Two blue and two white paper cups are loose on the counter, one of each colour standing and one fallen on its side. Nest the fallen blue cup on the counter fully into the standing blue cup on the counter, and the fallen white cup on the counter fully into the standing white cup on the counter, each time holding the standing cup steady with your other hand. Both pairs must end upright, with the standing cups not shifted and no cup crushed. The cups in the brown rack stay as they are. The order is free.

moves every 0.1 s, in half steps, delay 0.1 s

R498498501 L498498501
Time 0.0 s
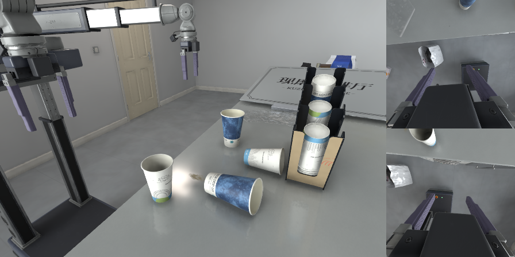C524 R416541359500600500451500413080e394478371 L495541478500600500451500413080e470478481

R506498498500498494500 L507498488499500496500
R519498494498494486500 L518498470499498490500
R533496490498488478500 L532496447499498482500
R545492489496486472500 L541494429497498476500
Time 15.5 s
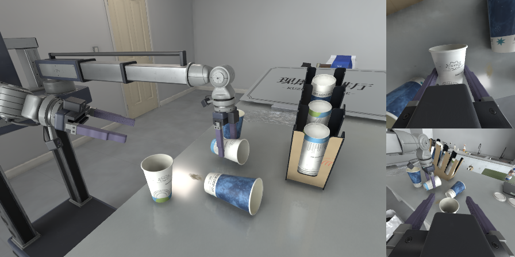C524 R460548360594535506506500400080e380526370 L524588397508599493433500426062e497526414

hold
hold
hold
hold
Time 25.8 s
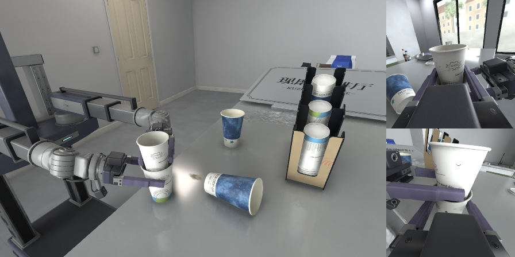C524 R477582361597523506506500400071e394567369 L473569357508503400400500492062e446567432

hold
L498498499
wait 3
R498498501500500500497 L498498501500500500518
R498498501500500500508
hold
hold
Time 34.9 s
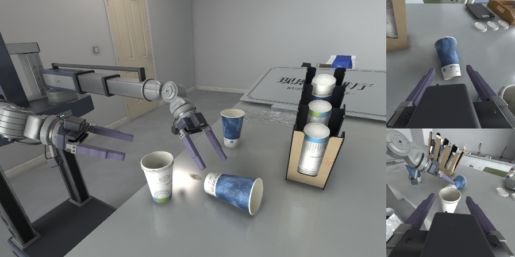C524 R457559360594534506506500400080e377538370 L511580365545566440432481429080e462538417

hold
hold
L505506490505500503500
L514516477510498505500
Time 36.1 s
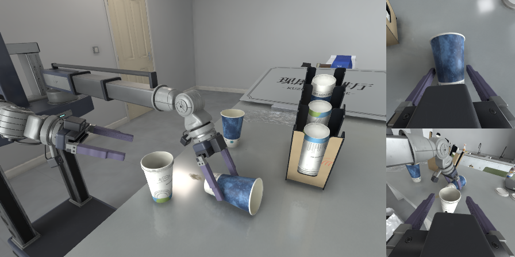C524 R457559360594534506506500400080e377538370 L519593355537587468440496420080e475538392

L503508497512496505500
L500504500507498504500
L498502501
hold
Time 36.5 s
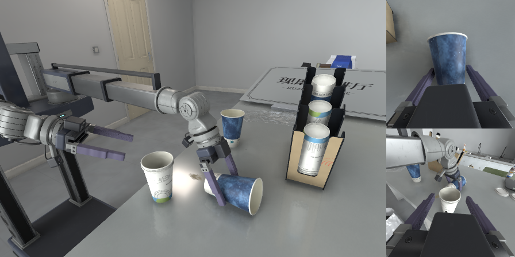C524 R457559360594534506506500400080e377538370 L520595354534591475442500419080e478538386

hold
hold
L499498502500500500497
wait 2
L500496500499500498496
hold
L498498501500500500497
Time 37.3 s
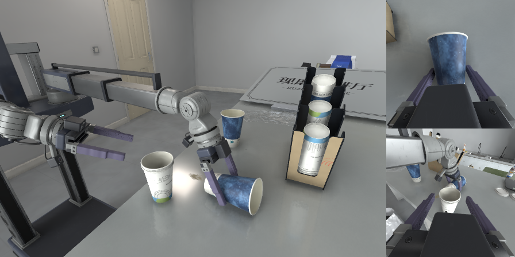C524 R457559360594534506506500400080e377538370 L520595354534591475442500419076e479538385

L498498501
L498498501500500500497
hold
L498498501500500500497
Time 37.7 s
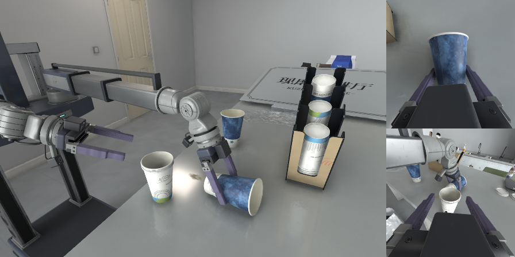C524 R457559360594534506506500400080e377538370 L520595354534591476442500419071e479538385

hold
hold
L501498502499500498497
hold
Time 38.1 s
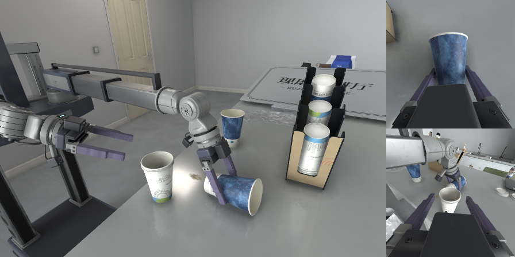C524 R457559360594534506506500400080e377538370 L520595354534591476442500419068e479538385

hold
L498498501500500500497
hold
hold
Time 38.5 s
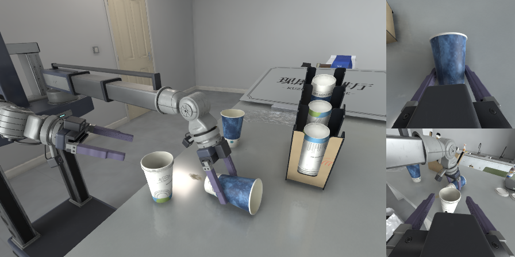C524 R457559360594534506506500400080e377538370 L520595354534591476442500419066e479538385

hold
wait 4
R498494501 L498494501
R498480501e500484500 L498480501e500484500
R499464502e500468500 L500464500e500468500
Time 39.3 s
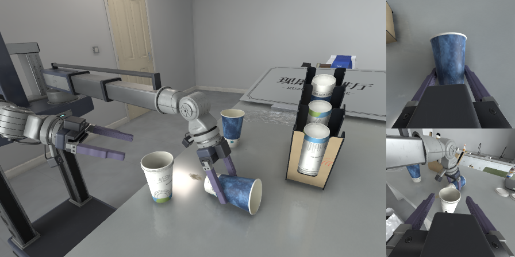C524 R457559360594534506506500400080e377538370 L520595354534591476442500419065e479538385

R499456502e500458500 L501454502e502458499
R499460502e500462500 L499460502e500462500
R498474501e500476500 L499474502e500476500
hold
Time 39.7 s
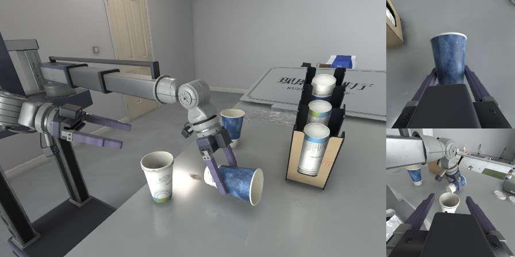C524 R457551360594534506506500400080e377531370 L520587354534591476442500419065e479531385

hold
hold
hold
R512496513500498500500 L508490506493504496500
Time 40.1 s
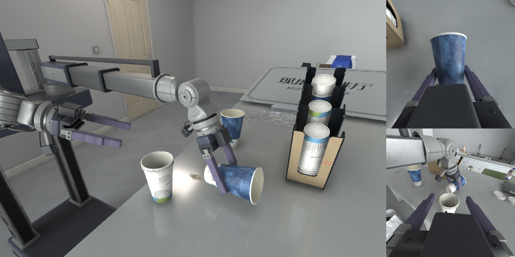C524 R457551360594534506506500400080e377530370 L520587354534591476442500419065e479530385

R526496526500496500500 L519482513483508493500
R539494539499492498500 L528472523476510488500
R545492545501490498500 L534462530473512485500
R550492550501490498500 L535454533470512482500
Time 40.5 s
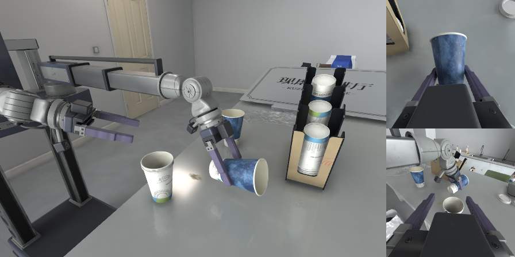C524 R464550366594533511511500401080e384530372 L525582358539583460436493423065e481530398

R550492550501490498500 L534448538471512479500
R551492552501490498500 L528444540471512479500
R551492552501490498500 L526440544470510478500
R551492554501490498500 L524436547470508478500
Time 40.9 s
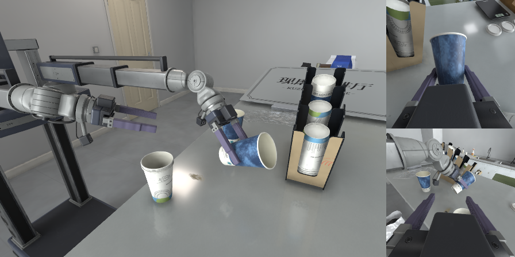C524 R474550375593531517517501402080e392530376 L531573365545569443429488430064e482530411

R551492554501492498500 L521432550470508478500
R551492554499492498500 L516430554470508478500
R552492555499490496500 L514426561470508476500
R552490555501490496500 L511422564472508475500
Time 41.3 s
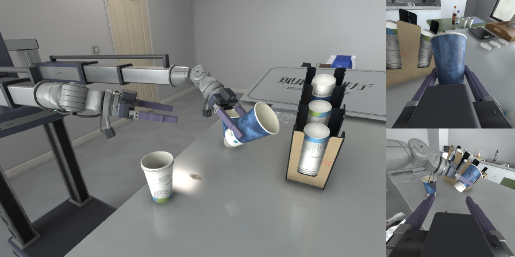C524 R487548388593529524525501403080e405530382 L536558377551545426423485438065e481530434

R553490557501492498500 L507420565472506475500
R553492557501492498500 L504418568472506475500
R553492557501490498500 L500416571472506475500
R553490557501490498500 L499416573471504473500
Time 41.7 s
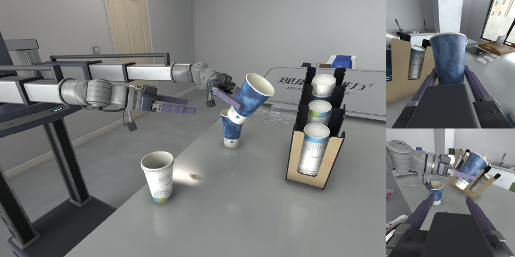C524 R497547398592528529530501405080e414530387 L538544390553523418418487444065e481530447

R551490558501492496500 L497416574471504473500
R550490556499494496500 L493414575471504473500
R550492554501494498500 L491414576471504473500
R548492555501492498500 L489414576471502473500
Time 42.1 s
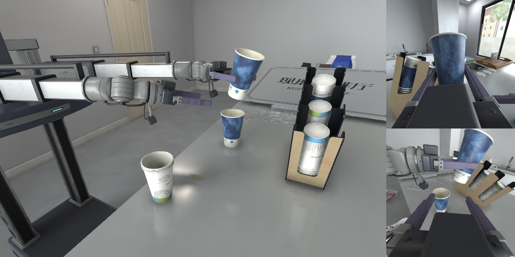C524 R508546410591526534535500406080e426530394 L537528406553496415415492448065e480530463

R545490553501492498500 L487418575472502475500
R541492546499494496500 L485424569474502476500
R533492540499496498500 L487434560479502477500
R524494530501496498500 L489448547482500482500
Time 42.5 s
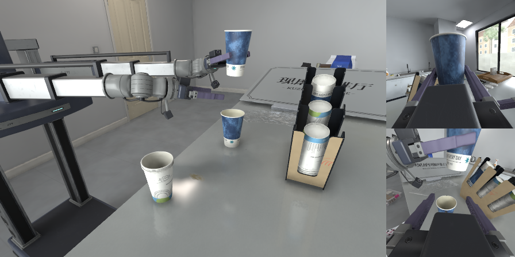C524 R518545421589524538540500408080e436530401 L535513421549472417414497450065e480530476

R517494522 L490460536486500488500
R510494512 L493476519
R501496504
hold
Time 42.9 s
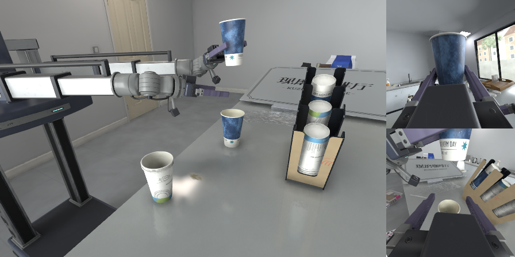C524 R521544425589523540541500409080e441530404 L534506428546462420413500450065e480530481

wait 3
R497496497
L497496497
hold
hold
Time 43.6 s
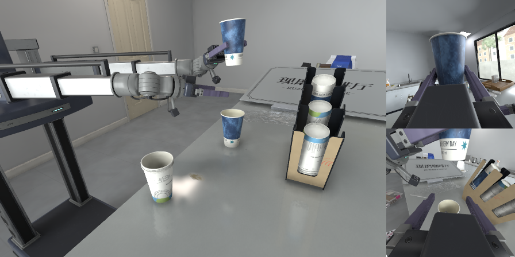C524 R521544425589523540541500409080e441530404 L534506427546462420413500450065e480530481

hold
R498500499 L496500499
R498508499e500512500 L496508499e498512501
R498522499e500526500 L498520501e500526500
R498536499e500538500 L498536501499500498500e500538500
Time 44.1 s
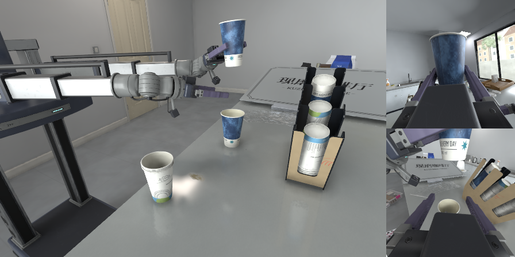C524 R521547425589523540541500409080e441532404 L534509427546462420413500450065e480532481

R498548501e502546499 L498548499e498546501
R498558501e502548501 L498556499e496548501
R498554501e502546501 L498554499e498546501
R498548499e502546499 L498548501e498546501
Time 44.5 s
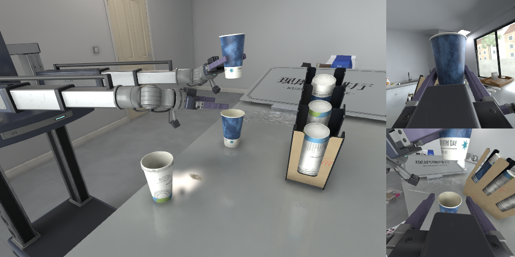C524 R521556425588525540541500409080e441539404 L534518427546463419413500450065e480539481

R498548499e502546499 L498548501e498546501
R498550499e502546499 L498550499e498546501
R498548499e502546499 L498548499e498546499
R498546501e502546499 L498548499e498546499
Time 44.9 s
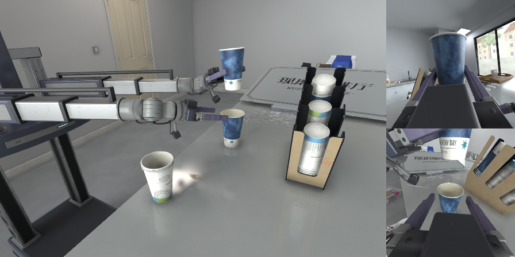C524 R521568425588525540541500409080e441552404 L534530427547464419413500450064e480552481

R500546500e502546499 L498546499e498546501
R498546501e502546499 L498546499e498546501
R498548499e500546500 L498548501e498546501
R498546499e500546500 L498546501e498546501
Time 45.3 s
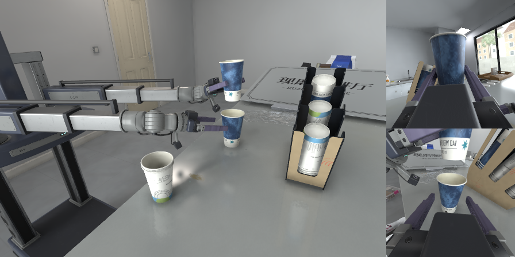C524 R521578425588525540541500409080e441562404 L534539427546463419413500450064e480562481

R498536499e499546498 L498536501e499546498
R498522499e499532498 L498522499e499532496
hold
R498496501 L496496499
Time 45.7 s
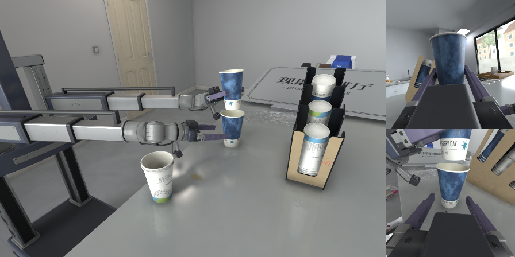C524 R521583424589523540541500409080e441569404 L534545427546462420413500450065e480569481

R498496501
hold
hold
R512498507
R529496514
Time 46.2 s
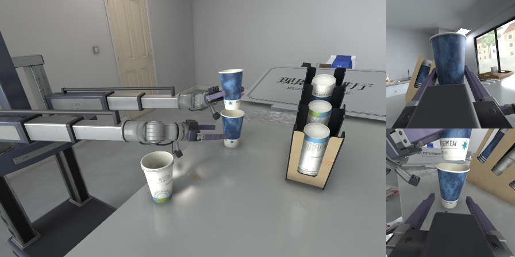C524 R521583425589523540541500409080e442568404 L534545427546462420413500450065e480568481

R548496521 L500498500
R557494525501500498500
R548486521502500493500
R532476516503500491500
